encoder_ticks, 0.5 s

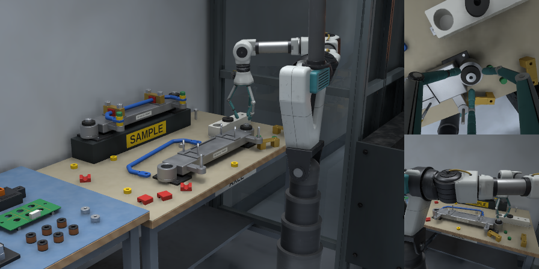R joints 111 81 -111 102 -89 90 -10, 430 -441 936, -5 -4 -100, -87 -50 6, 51, tips 0 -32 199, 28 16 200, -27 16 200. Torso joints 345. Base. Camera -557 1728 1648, 46 -83 -32, -87 -49 0
3308,2974,789,3208,1031,3074,1937,51,0,-32,199,28,16,200,-27,16,200,345,0,0,2048

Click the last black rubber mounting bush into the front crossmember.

3261,2877,810,2938,1072,3032,1760,68,0,-41,199,35,20,200,-35,20,200,344,0,0,2048
